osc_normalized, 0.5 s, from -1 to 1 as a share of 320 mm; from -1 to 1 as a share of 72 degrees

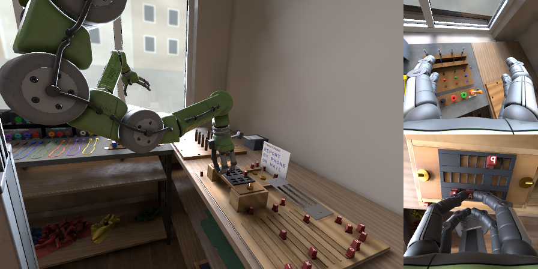R 514 -165 103, 17 -4 -98, -26 -97 -1, 8, tips 18 -12 147, 18 12 147, -18 6 146, -18 -6 145. L 499 572 352, 59 52 -62, 78 -57 26, 126, tips 18 74 147, 18 -74 147, -18 -74 147, -18 74 147. Base. Camera 3 -591 425, 65 71 -27, 75 -66 5

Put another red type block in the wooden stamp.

[0.001, -0.001, -0.004, -0.001, 0.001, 0.007, 0.86, 0.000, -0.021, 0.006, 0.000, 0.031, 0.010, 0.000, 0.022, 0.008, 0.000, -0.022, 0.008, 0.000, 0.000, 0.000, 0.000, 0.000, 0.000, -1.00, 0.000, 0.000, 0.000, 0.000, 0.000, 0.000, 0.000, 0.000, 0.000, 0.000, 0.000, 0.000, 0.000, 0.000, 0.000]
